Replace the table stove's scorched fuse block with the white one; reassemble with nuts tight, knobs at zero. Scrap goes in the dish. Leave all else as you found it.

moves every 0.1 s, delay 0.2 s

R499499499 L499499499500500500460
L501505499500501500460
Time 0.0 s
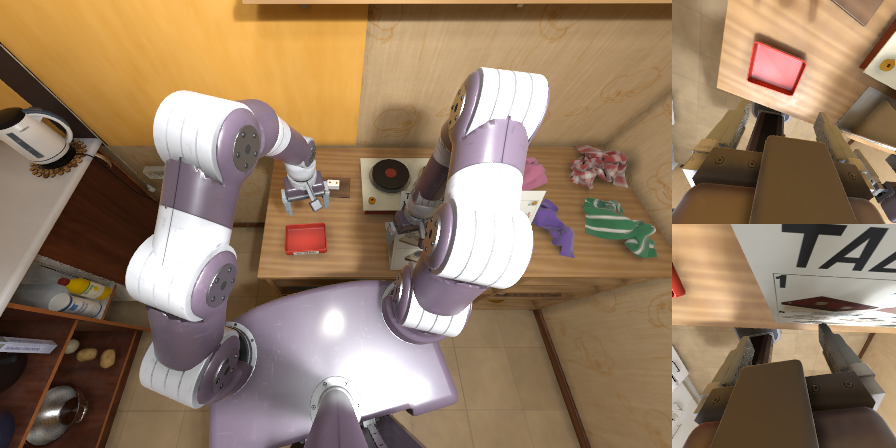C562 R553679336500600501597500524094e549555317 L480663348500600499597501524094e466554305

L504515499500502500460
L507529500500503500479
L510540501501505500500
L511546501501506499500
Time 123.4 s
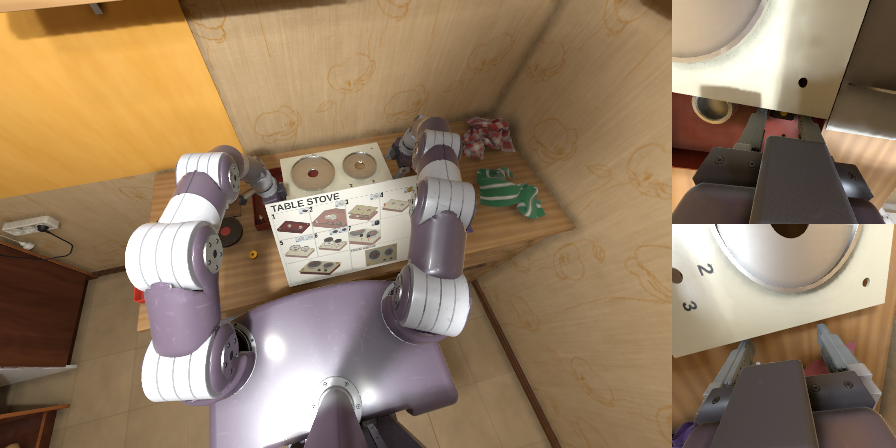C562 R555696416480597514479482596090e555606349 L455701371520598505524500403046e445594321

L499498499500500500473
hold
L499499499
hold
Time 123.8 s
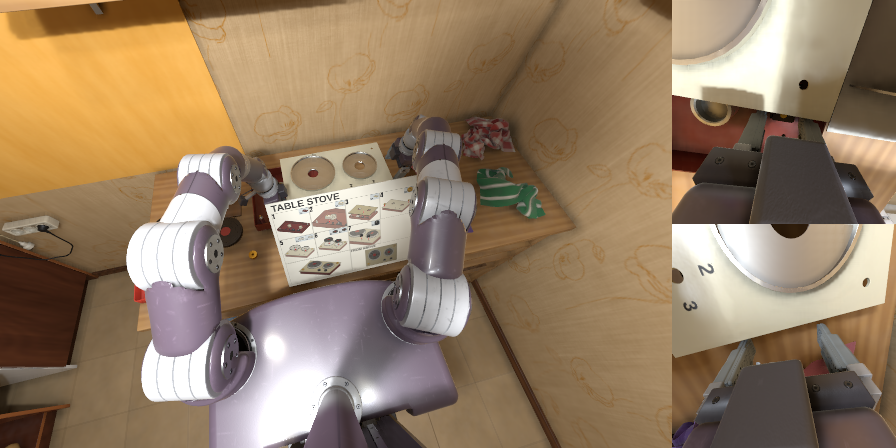C562 R555696416480597514479482596090e555606349 L455701371520598505524500403029e445594321

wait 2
L499497499
L499494499
L498490498
L496488497
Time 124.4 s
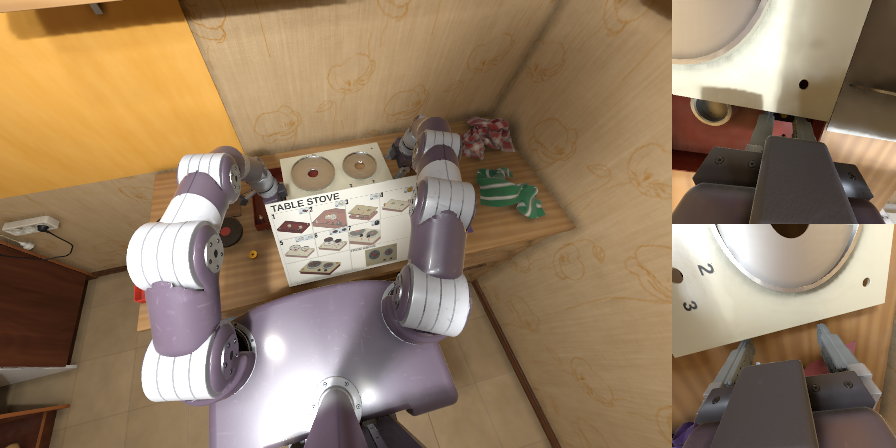C562 R555696416480597514479482596090e555606349 L455701371520598505524500403029e445593321

L489489496
L482491495
L480488494
L481483494
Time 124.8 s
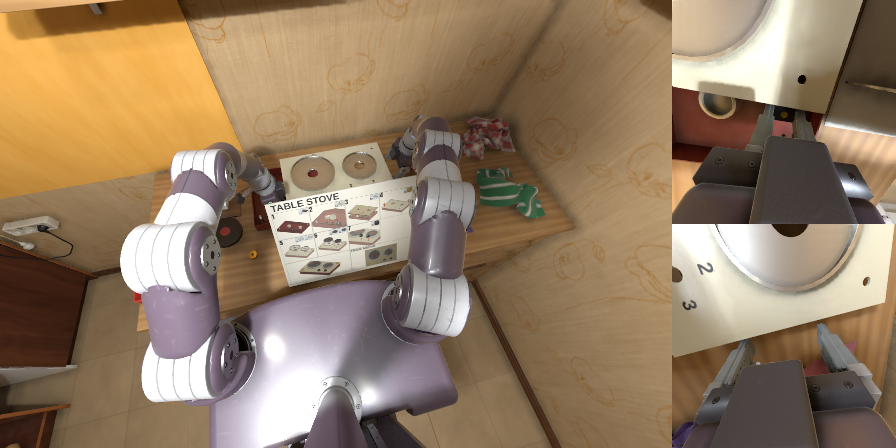C562 R555696416480597514479482596090e554606349 L452697370520598505524500403029e442589320

L482476494500498500500
L483473493498493500500
L481477490495483499500
L477484485492472499500
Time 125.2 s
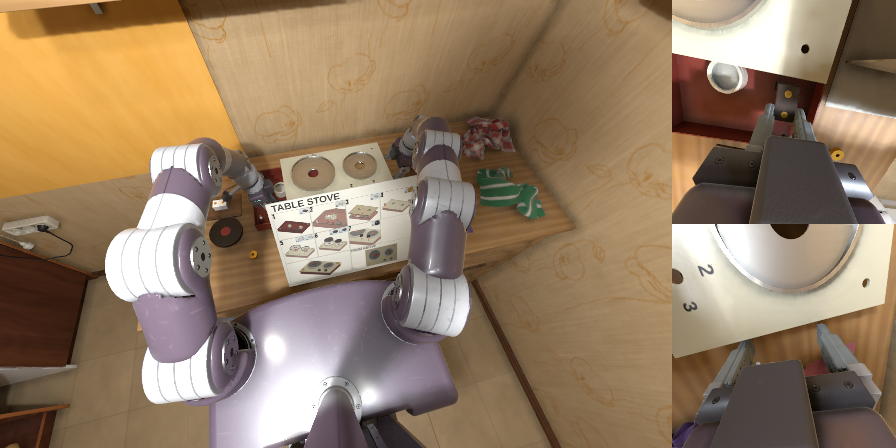C562 R555696416480597514479482596090e555606349 L444689368520598506526500403029e438582316

L473492481490462500500
L470497479489455500500
L469499478488452500500
L469500477488452501500
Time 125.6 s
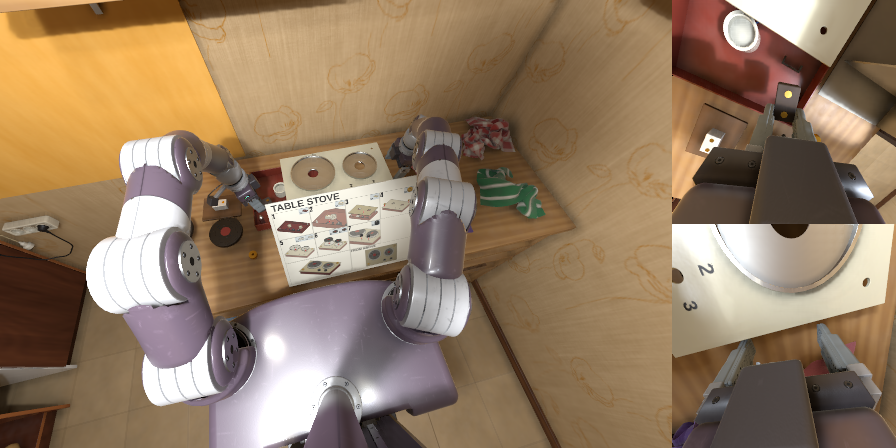C562 R555696416480597514479482596090e555606349 L435684362519598503565490425029e433577313

L470500477489452502500
L470500477489451502500
L469500477489451502500
L469500478489451503500
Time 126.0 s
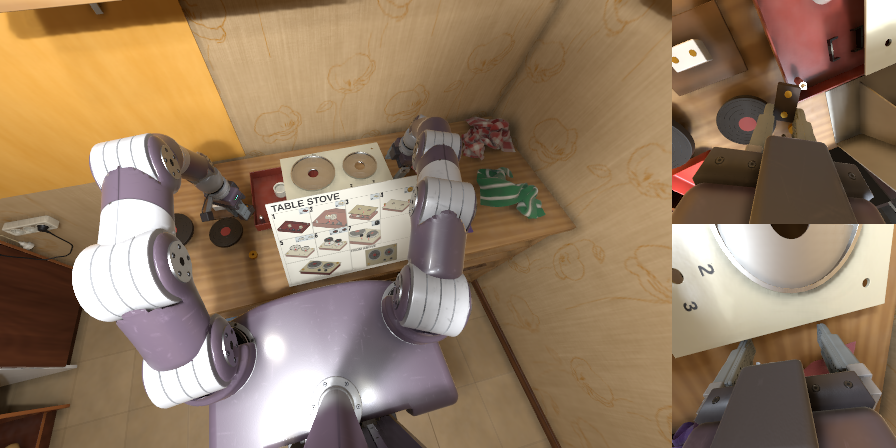C562 R555696416480597514479482596090e555606349 L422684353517599499598484486029e426575310

L469500478490451504500
L469500477490451504500
L470501477491451504500
L470501478491451505500
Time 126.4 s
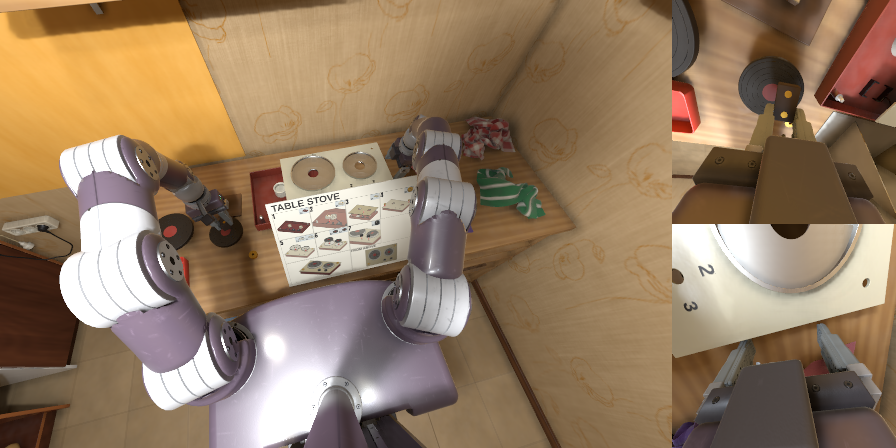C562 R555696416480597514479482596090e555606349 L410684344514599495583491555029e419574307

L470501478491452506500
L470501477491451506500
L470501477492451506500
L469501477492451507500
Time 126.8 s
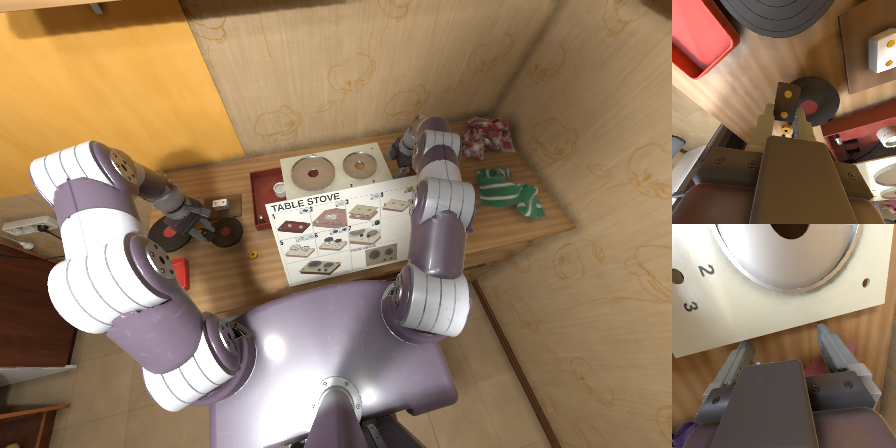C562 R556696416480597514479482596090e555606349 L397685335512599491528505596029e412574304

L469501478492452508500
L470502478492451508500
L470501478493451509500
L470501477493451509500
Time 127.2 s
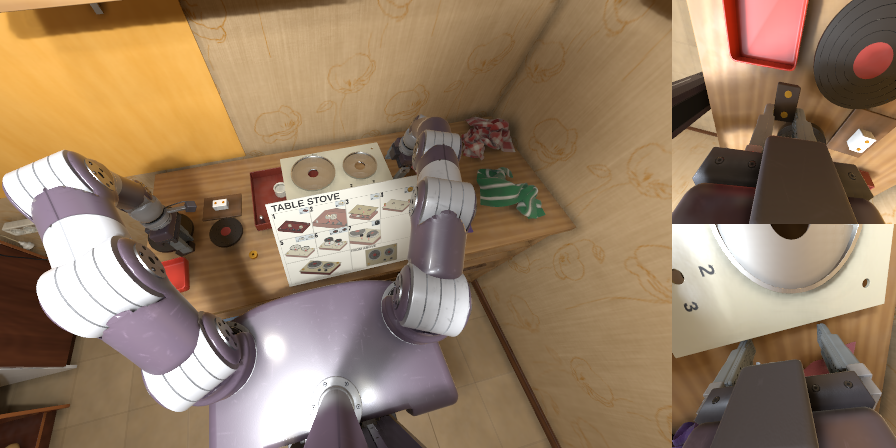C562 R556696416480597514479482596090e555606349 L385686326510599487459516590029e405575300

L470501477494452510500
L470502478494452510500
L471502479494454510500
L473503479494456510500
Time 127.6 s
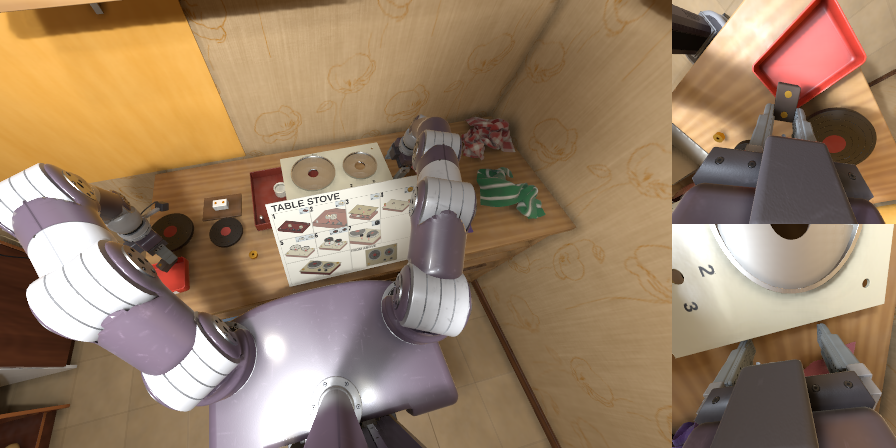C562 R556696416480597514479482596090e555606349 L372686317508598484409514539029e399577295

L478504484496465509500
L485505489497476506500
L492505494499487504500
L497504497
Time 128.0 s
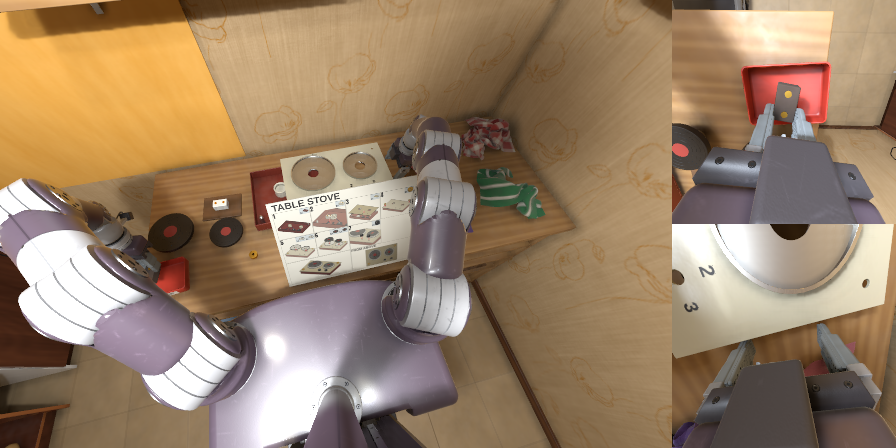C562 R556696416480597514479482596090e555606349 L362688310506598480401503484029e394581293

hold
L501499499500500500500
hold
hold
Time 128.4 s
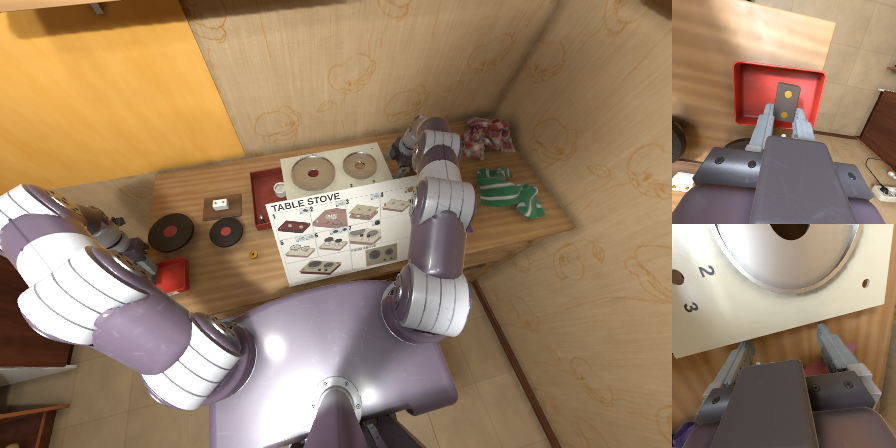C562 R556696416480597514479482596090e555606349 L361690309505598480403500476029e394582292

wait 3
L501499500
hold
hold
L501499499
hold
L501500500
L503506503
L505514505
L505524505
L503530503
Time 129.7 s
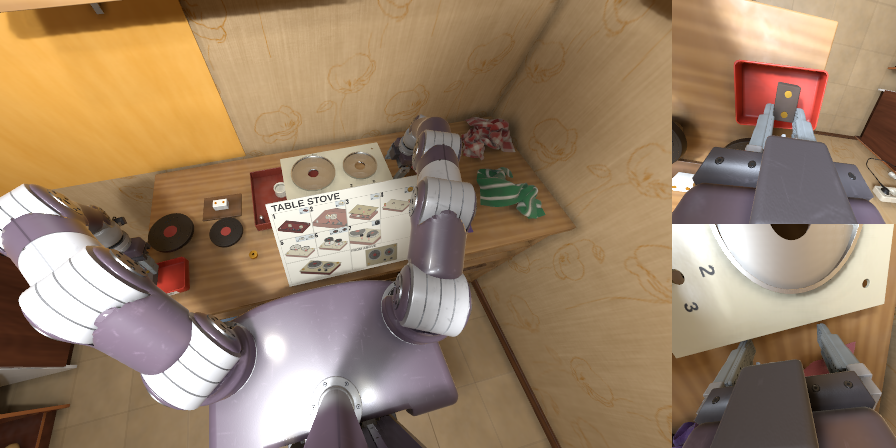C562 R556696416480597514479482596090e555606349 L362692310505598480403500476029e394584294

L502525500
L501515499500500500513
L500505499
hold
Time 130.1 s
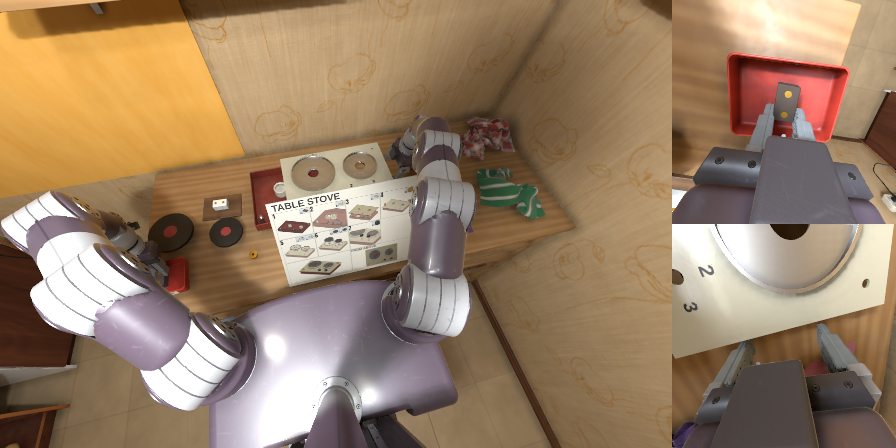C562 R556696416480597514479482596090e555606349 L363703312505598480403501476029e392592296

hold
hold
hold
L501494499
L501488499
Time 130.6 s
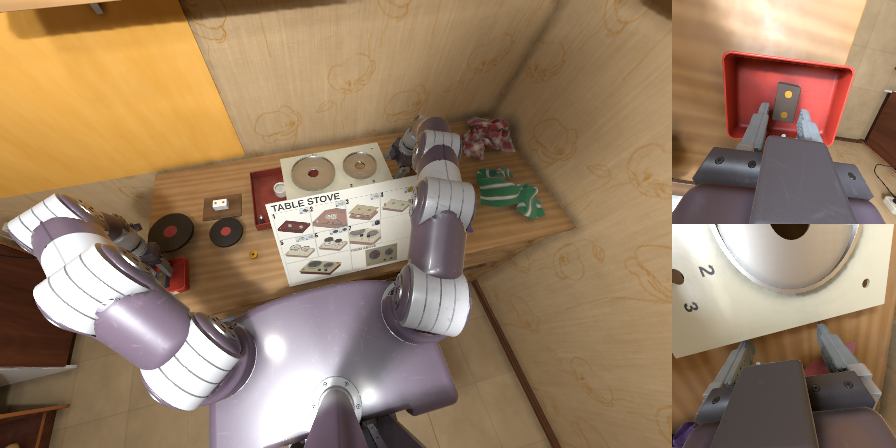C562 R556696416480597514479482596090e555606349 L363703312506598480403501476042e392593296

L500478500
L500470500501502500500
L502469503501508498500
L504475507502516496500
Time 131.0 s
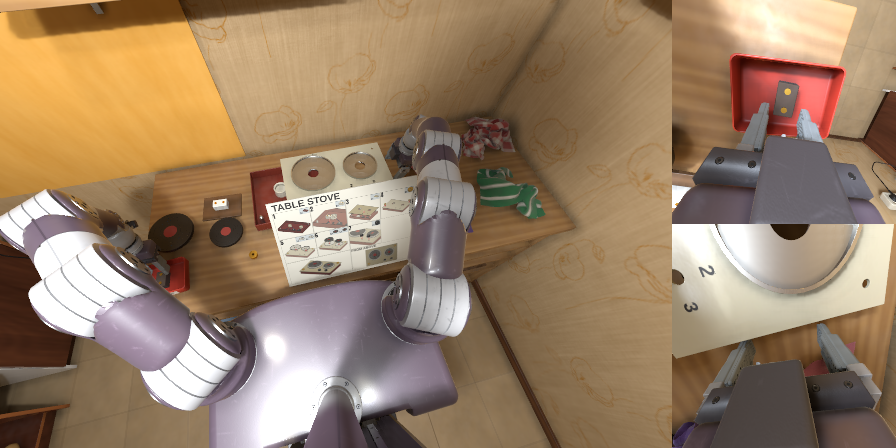C562 R556696416480597514479482596090e555606349 L363695312505598480403500477042e394586295

L506484513503528494500
L508492517505538492510
L509497520506544491500
L509499521506547491500
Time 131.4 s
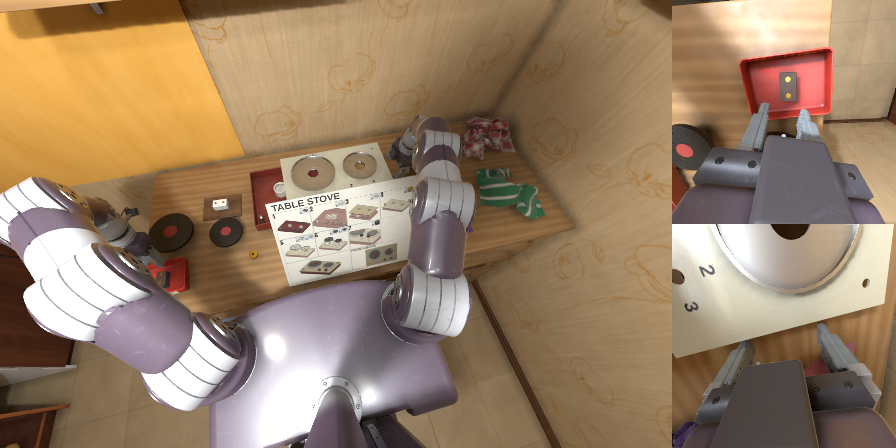C562 R556696416480597514479482596090e555606349 L365688317506598483401509515044e396581296

L510499522507548492500
L510499522507548492500
L509499522508548493500
L509499522508548493500
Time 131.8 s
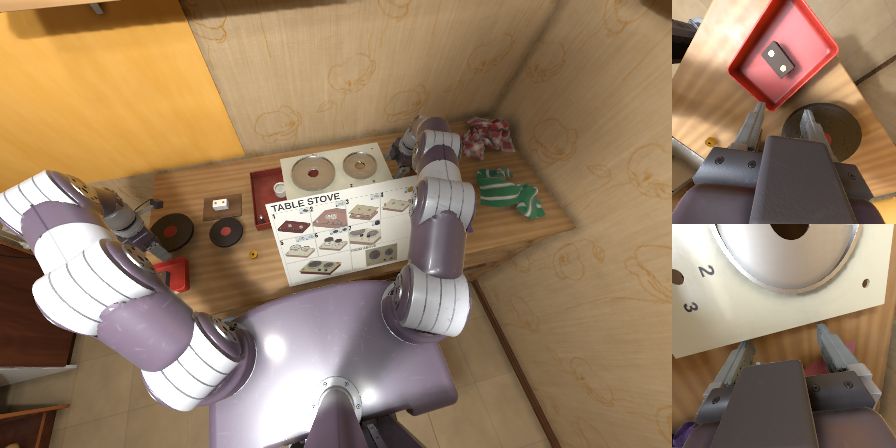C562 R556696416480597514479482596090e555606349 L369688326508599487435515575052e398582299

L510499521508548494500
L510499521508548495500
L510499521508548495500
L510499522509548495500
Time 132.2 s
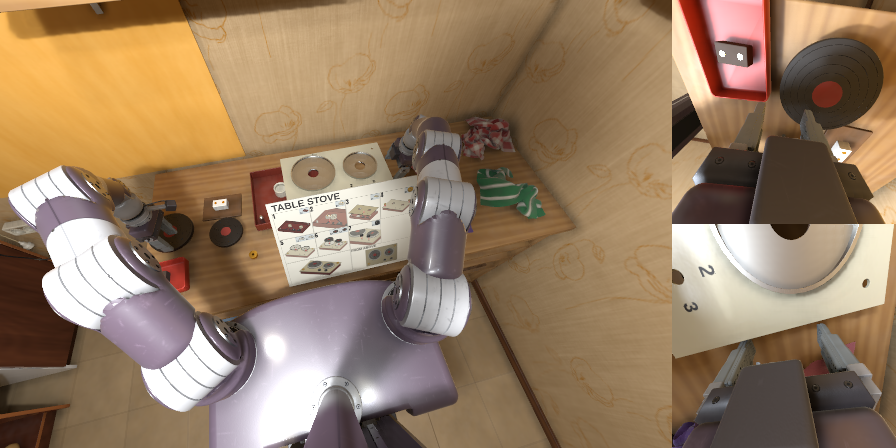C562 R556696416480597514479482596090e555606349 L372688336510599492500508600052e400583303

L509499522510548496500
L509500521510548497500
L510500521509548498500
L510499522510548499500
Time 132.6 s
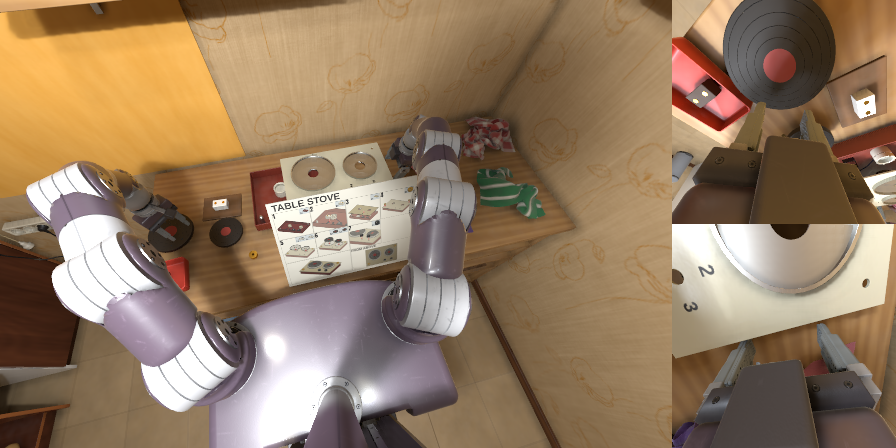C562 R556696416480597514479482596090e555606349 L376688345513599498565493576052e402586306

L510500522510548499500
L509499522511548500500
L509500521511548500500
L509499521511547501500
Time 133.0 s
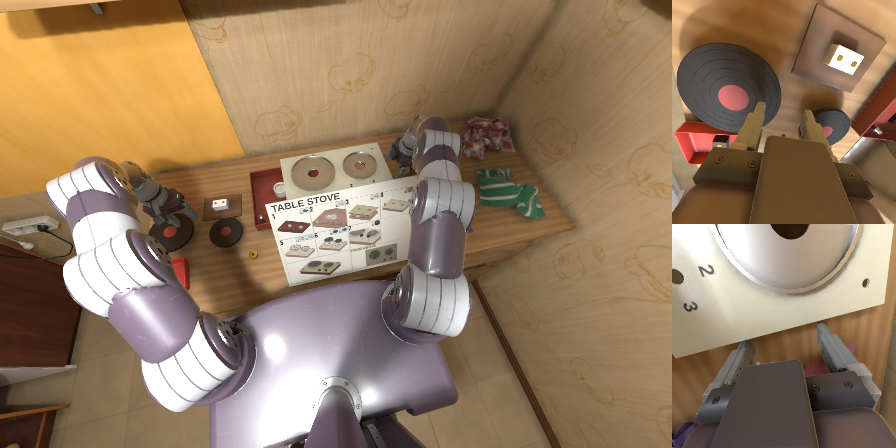C562 R556696416480597514479482596090e555606349 L380688355515599502598485515052e404589309

L509500521511548502500
L510499522512548502500
L510500521512547503500
L509500521512547503500
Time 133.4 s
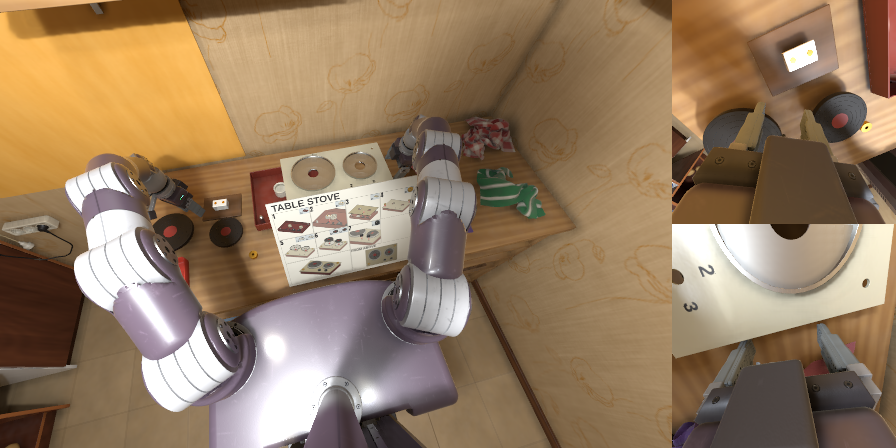C562 R556696416480597514479482596090e555606349 L384689364517598507584490447052e406593312

L509501520511545504500
L508501519511541504500
L507504513509530503500
L505506508506519502500
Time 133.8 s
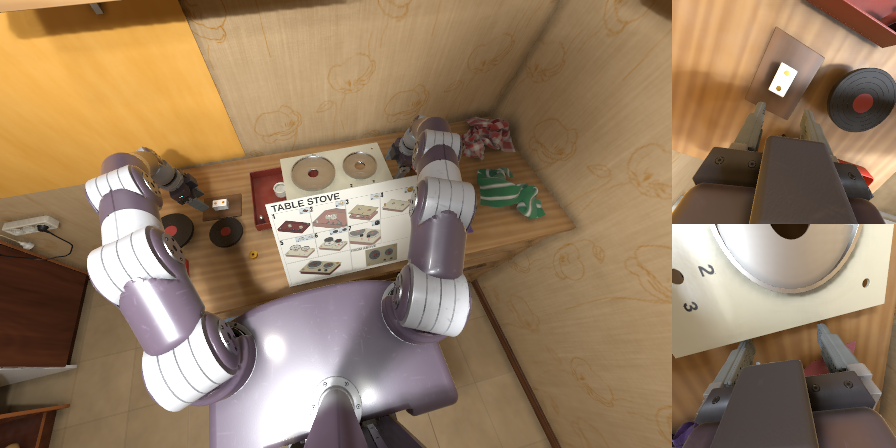C562 R556696416480597514479482596090e555606349 L388689373518598512534505406052e408598315

L503505504503509501500
L501503501
hold
hold
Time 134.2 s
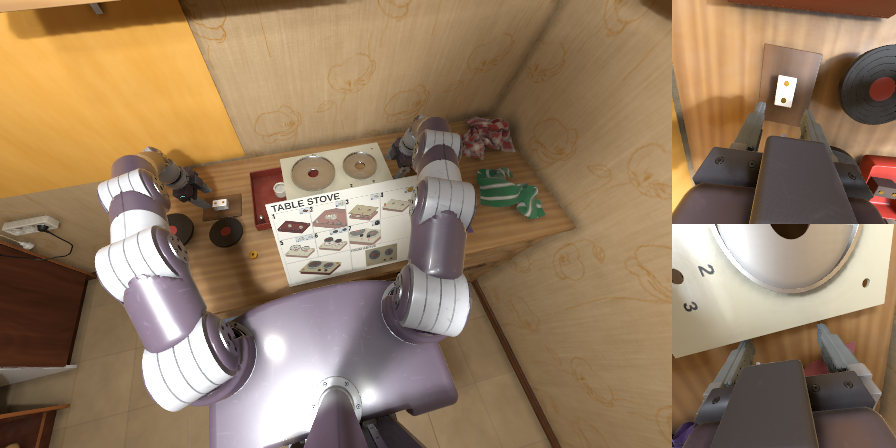C562 R556696416480597514479482596090e555606349 L389692376519597513517510402052e408601316

hold
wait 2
L502506500
L503514501499500500500
L505521501498499500500e500521507
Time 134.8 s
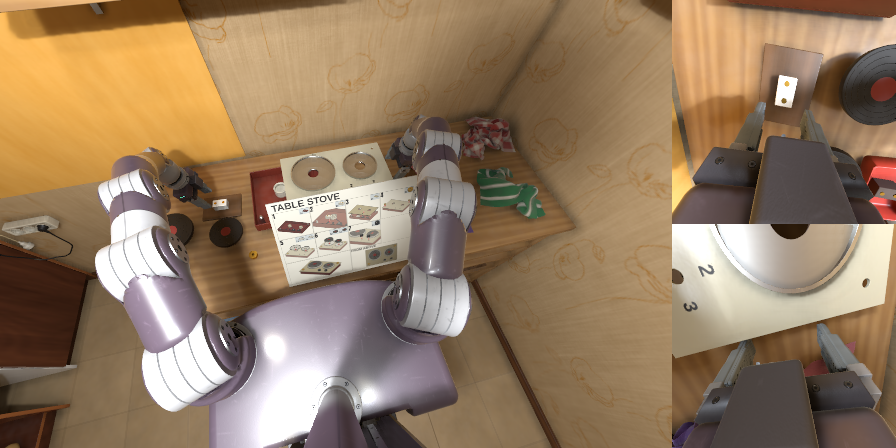C562 R556696416480597514479482596090e555606349 L389693376519597514517510402052e408602316

L505523501497499499500e500521509
L504518501e500517507
L502511500e501512502
Le501506500
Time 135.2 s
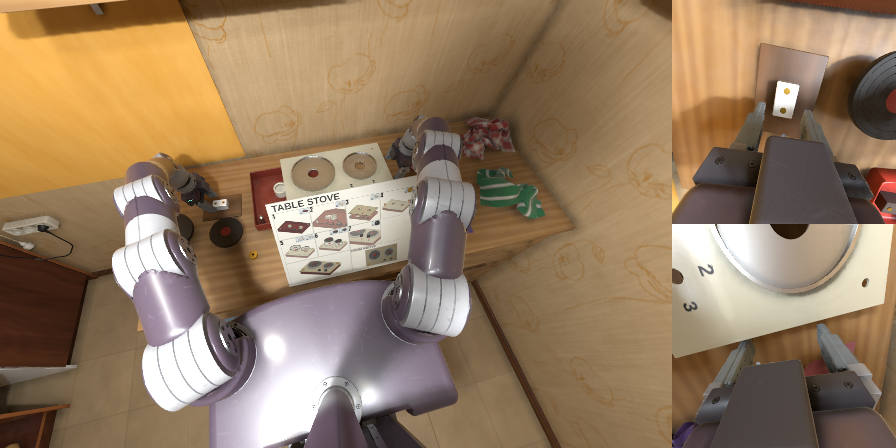C562 R556696416480597514479482596090e555606349 L391701377520597510518506402052e408610319

hold
hold
L501499499500500500467
hold
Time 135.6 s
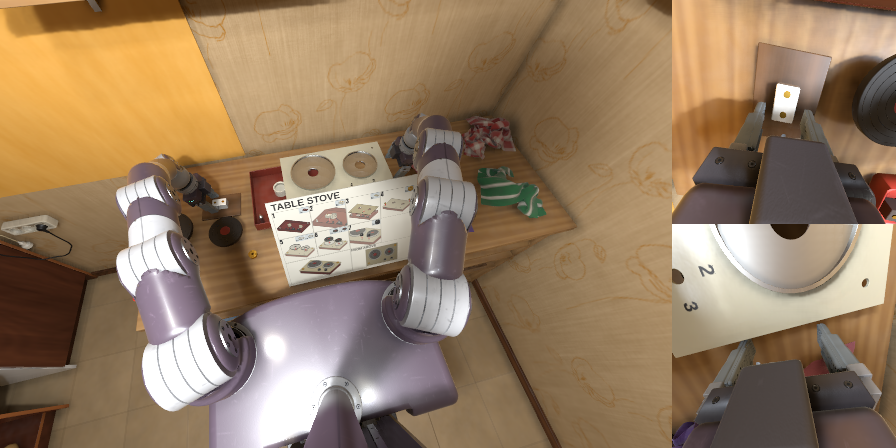C562 R556695416480597514479482596090e555605349 L391701377520597511518507402052e408610319

hold
hold
hold
hold
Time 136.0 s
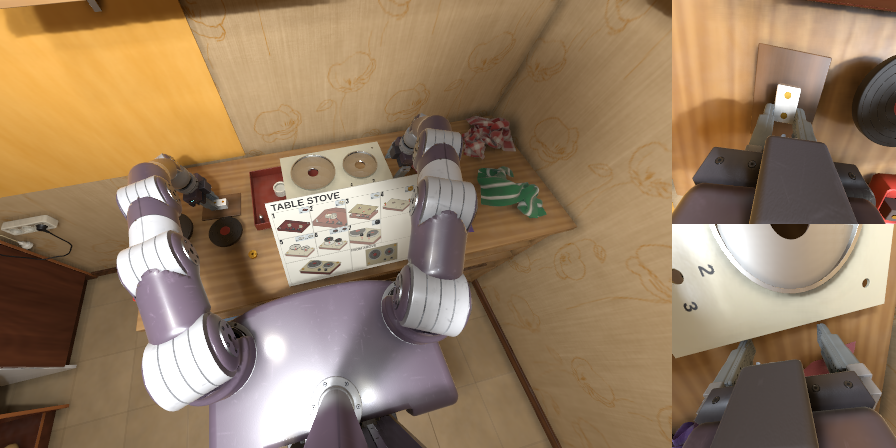C562 R556695416480597514479482596090e555605349 L391701377520597510518507402029e409610319

L499494498
L498488498
L498477497
L499470496
L506467495
L517470494500500500500
